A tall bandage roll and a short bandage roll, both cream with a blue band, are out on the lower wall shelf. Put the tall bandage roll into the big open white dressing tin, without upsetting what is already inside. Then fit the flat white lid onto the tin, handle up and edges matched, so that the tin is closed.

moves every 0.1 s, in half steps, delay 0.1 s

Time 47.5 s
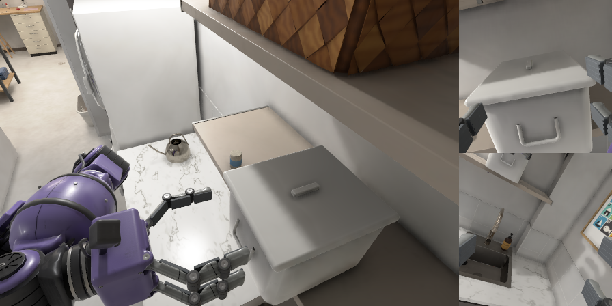C540 R374614220597508523524472407128e323683168 L500581302592505538538499408118e430605357

L518574512e509516523
L513550505502500499500
L508524502
hold
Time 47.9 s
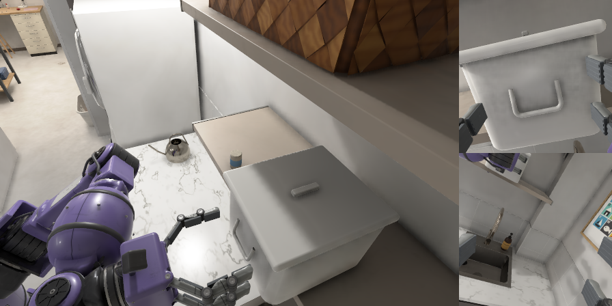C540 R374614220597508523524472407128e323683167 L504597305592500539539500408118e432609363

hold
L498500501
L508500504
L522500511
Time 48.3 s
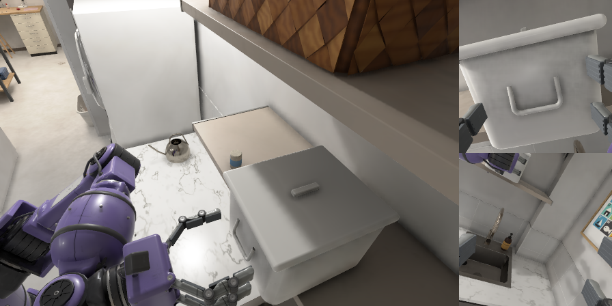C540 R374614220597508523524472407128e323683168 L504597305592500539539500408118e432609363

L529500514500498500500
L527500511
L526500509
L529500514
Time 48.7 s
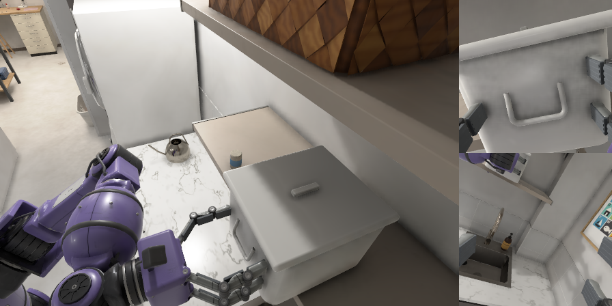C540 R374614220597508523524472407128e323683168 L509597307592500540540500408118e433610364

L537500518
L544500521
L545500520
L542500519
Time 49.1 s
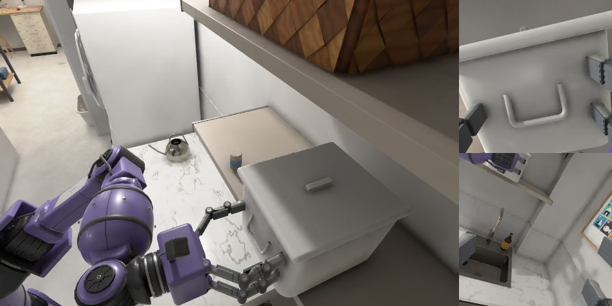C540 R374614220597508523524472407128e323683168 L517597311592500540540500408118e434612365

L541500518
L540500519
L530502516
L515502507
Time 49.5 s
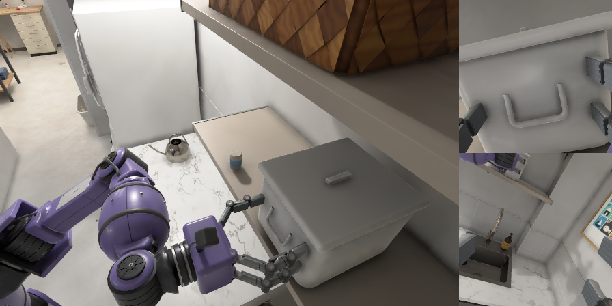C540 R374614220597508523524472407128e323683168 L526597315592500540540500408118e435614365

hold
hold
L472494488500500500510e490486500
L441484475
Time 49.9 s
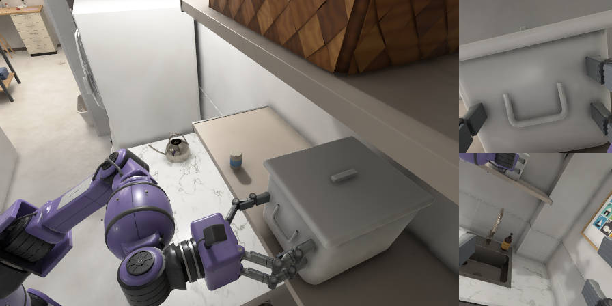C540 R374614220597508523524472407128e323683168 L528597315592500540540500408118e436615365

L427464468499500503500
L428454467499500506500
L439458471498500504500
L455468480498500504500
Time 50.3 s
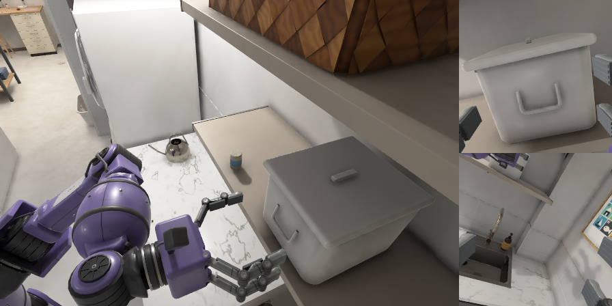C540 R374613220597508523524472407128e323683167 L514590309592502539539500408128e432609363

L477482491
L493494497
hold
hold
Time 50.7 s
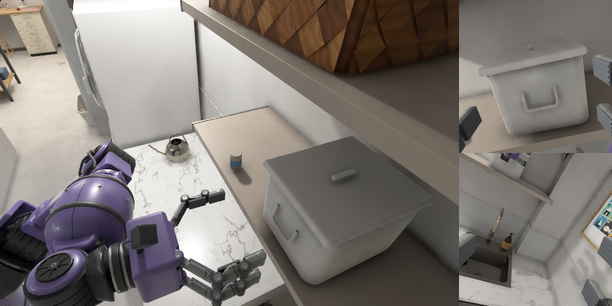C540 R374614220597508523524472407128e323683167 L508586307592504539539500408128e430606361

hold
hold
hold
hold
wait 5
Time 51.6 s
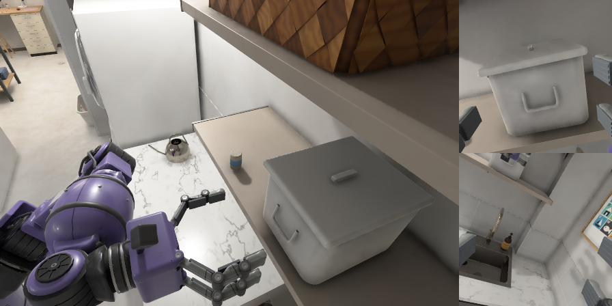C540 R374614220597508523524472407128e323683167 L508586307592503539539500408128e430606361

hold
hold
hold
hold
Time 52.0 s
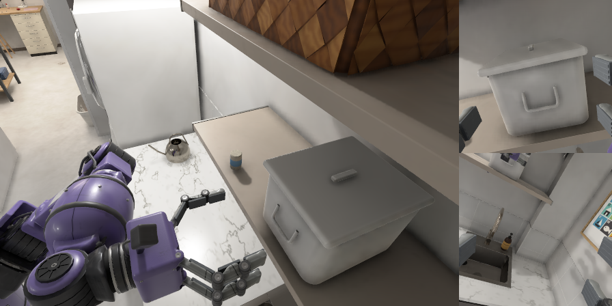C540 R374614220597508523524472407128e323683167 L508586307592503539539500408128e430606361

done
